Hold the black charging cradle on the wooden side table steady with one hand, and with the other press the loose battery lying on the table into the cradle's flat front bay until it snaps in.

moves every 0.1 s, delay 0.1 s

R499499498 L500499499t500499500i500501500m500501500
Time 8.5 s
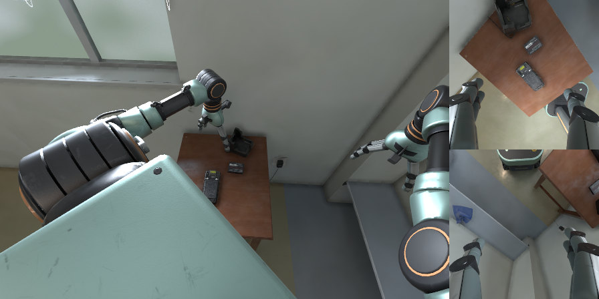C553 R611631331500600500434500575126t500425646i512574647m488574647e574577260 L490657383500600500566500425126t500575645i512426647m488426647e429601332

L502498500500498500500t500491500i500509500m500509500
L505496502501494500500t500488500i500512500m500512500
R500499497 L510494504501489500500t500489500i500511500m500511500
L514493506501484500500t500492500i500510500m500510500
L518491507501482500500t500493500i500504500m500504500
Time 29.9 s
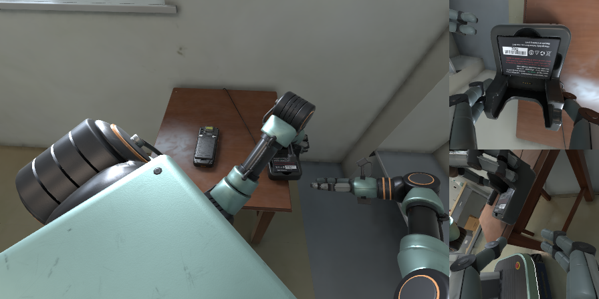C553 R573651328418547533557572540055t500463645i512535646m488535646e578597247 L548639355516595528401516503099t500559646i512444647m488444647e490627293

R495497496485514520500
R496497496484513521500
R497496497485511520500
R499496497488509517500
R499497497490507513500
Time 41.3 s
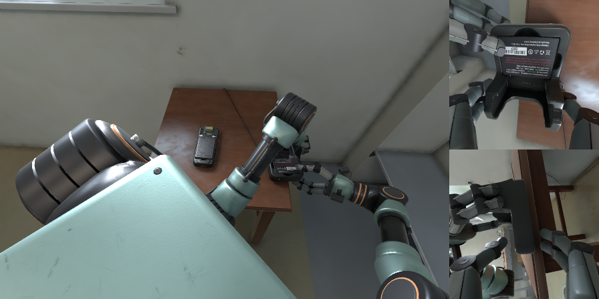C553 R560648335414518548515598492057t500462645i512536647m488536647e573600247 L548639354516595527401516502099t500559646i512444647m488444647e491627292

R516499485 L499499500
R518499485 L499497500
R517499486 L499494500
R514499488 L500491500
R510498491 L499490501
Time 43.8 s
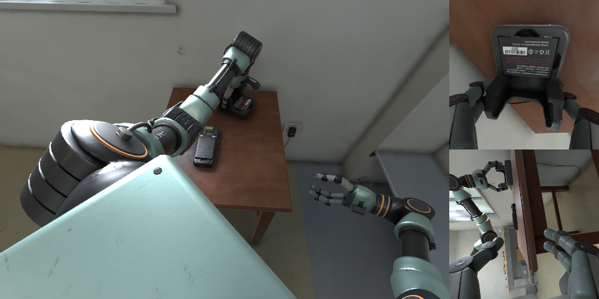C553 R571648327414518548515598491066t500458645i512540647m488540647e577604241 L509637423486595528446516417099t500560646i512444647m488444647e473601342

L513502515
L513501507501500500500
L509501502
L506501500t500479501i500517501m500516501
Lt500494501i500505501m500505501
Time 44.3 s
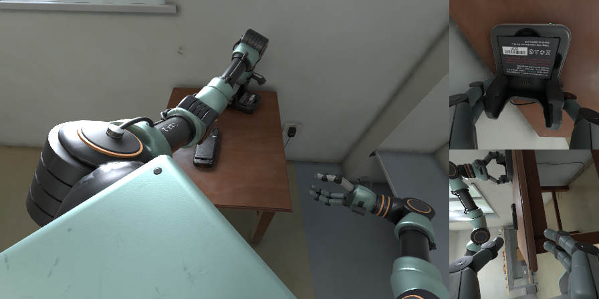C553 R571648327414518548515598491066t500458645i512540647m488540647e577604241 L513639428484595527448516416099t500560646i512444647m488444647e481596344

L502500498t500501500i500499500m500499500
Lt500502500i500498500m500498500
Lt500503500i500497500m500497500
Lt500504500i500496500m500496500
Li500496500m500495500
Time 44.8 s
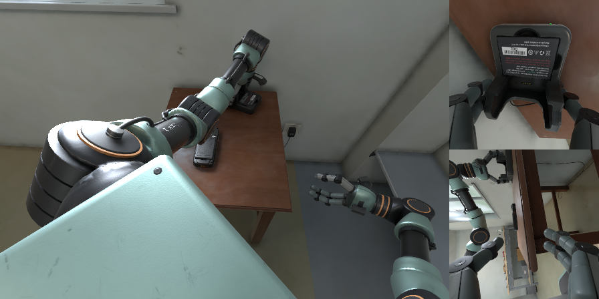C553 R570648327414518548515598491066t500458645i512540647m488540647e577604241 L514640428485595527448516416106t500564646i512441647m488441647e482596344

Lt500501500
Lt500499500m500499500
Lm500500499
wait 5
L499498500
hold
L500498499
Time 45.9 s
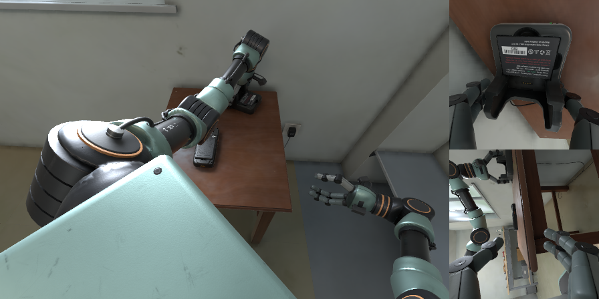C553 R570648327414518548515598491066t500458645i512540647m488540647e577604241 L514640428485595528448516416110t500565646i512437647m488437646e482596344

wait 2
L501492497t500505500i500494500m500494500
L502485495
L502474493i500495500
L502466490500500499500
L501462490498500496500t500501500
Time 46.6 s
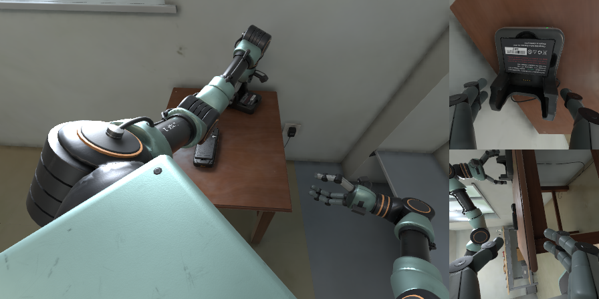C553 R570648327414518548515598491066t500458645i512540647m488540647e577604241 L515634426485595528448516416121t500569646i512432647m488431646e482596344

L499462490496501492500
L496464492495502489500
L493468493494503488500
L492471494495502490500
L492476495496501493500
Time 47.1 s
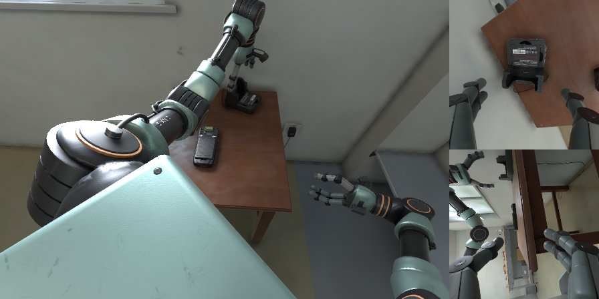C553 R570648327414518547515598491066t500458645i512540647m488540647e577604241 L513614422502598521448519416123t500571645i512431647m488431646e473590349

L494483497
L496489499
hold
L499498498
hold
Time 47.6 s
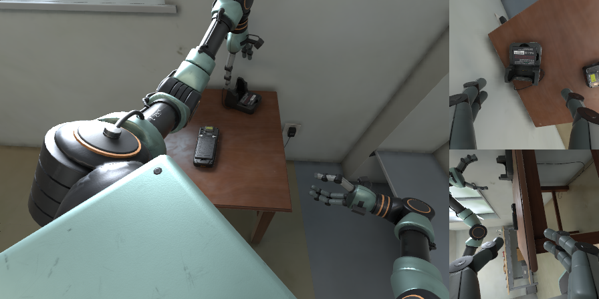C553 R571648327414518548515598491066t500458645i512540647m488540647e577604241 L512608421506598518449519416123t500571645i512431647m488431646e471588351

hold
hold
hold
hold
hold
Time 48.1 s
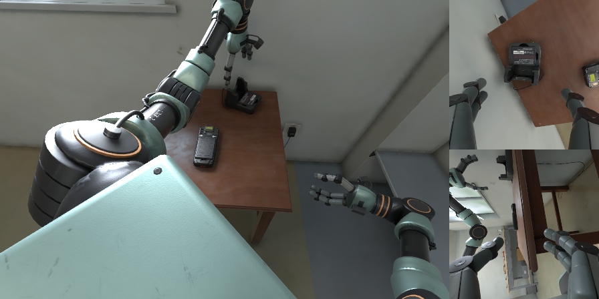C553 R571648327414518548515598491066t500458645i512540647m488540647e577604241 L511608421506598518449519416123t500571645i512431647m488431646e470588351

hold
hold
hold
hold
hold
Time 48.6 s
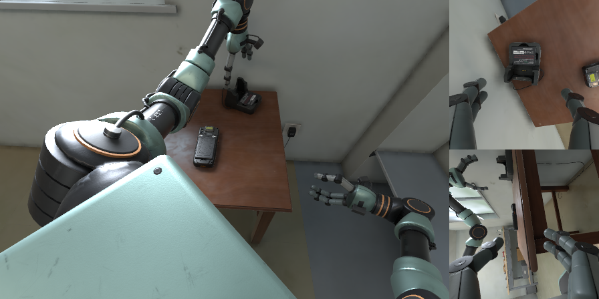C553 R571648327414518548515598491066t500458645i512540647m488540647e577604241 L511608421506598518449519416123t500571645i512431647m488431646e470588351

done
